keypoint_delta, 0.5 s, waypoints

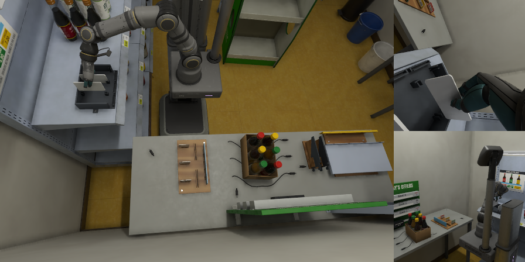R -412 866 537, -38 92 -9, 8 -7 -99, 0, tips 12 33 105, 17 46 106, 3 46 105. Base. Camera 1098, 9 93 35, 100 -9 0

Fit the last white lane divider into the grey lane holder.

R499528500500501495499501504t501504499i500498499m500499499 B500500500
